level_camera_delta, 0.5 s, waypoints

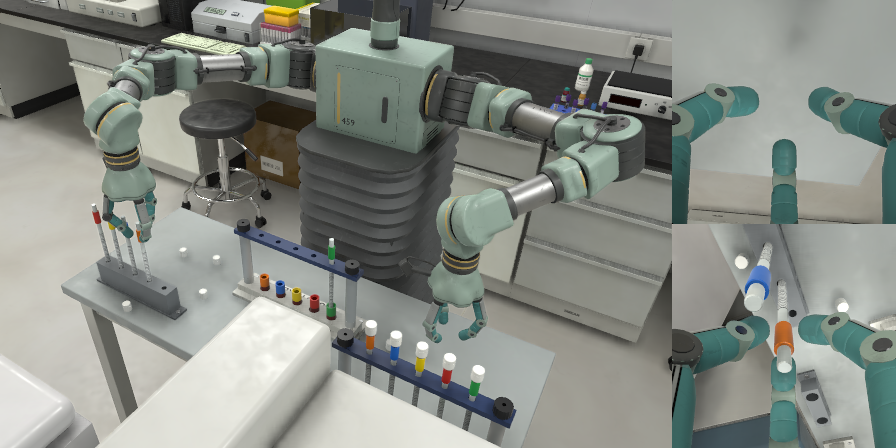R -381 643 901, 0 100 0, 99 0 16, 23, tips 0 -20 146, 17 10 147, -17 10 147. L 211 732 727, 0 100 0, -13 0 99, 38, tips 0 27 146, 23 -14 147, -24 -13 146. Base. Camera 831, 1 57 82, 100 -1 0

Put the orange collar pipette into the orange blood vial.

R500500500500500500477t500509500i491495500m509495499 L501500500500500500501t500500500i500498500m501500499 B500500500
